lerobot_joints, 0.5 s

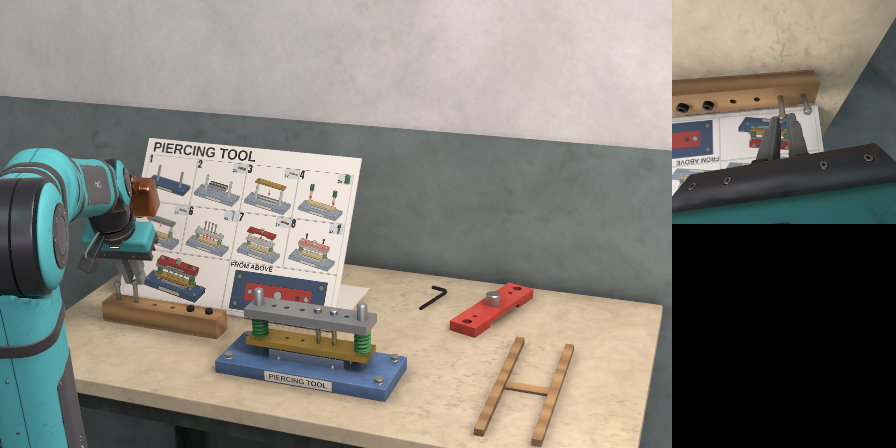R joints -27 -17 125 -9 44 18, 529 209 85, 47 12 -87, -24 97 0, 11. Camera -814 -769 776, 86 38 -35, 40 -92 -1
{"j1.pos": -26.8, "j2.pos": -17.1, "j3.pos": 124.7, "j4.pos": -9.0, "j5.pos": 44.0, "j6.pos": 17.6, "grip.pos": 10}

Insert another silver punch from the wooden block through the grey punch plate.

{"j1.pos": -20.7, "j2.pos": -19.7, "j3.pos": 118.1, "j4.pos": -5.0, "j5.pos": 52.8, "j6.pos": 10.3, "grip.pos": 0}
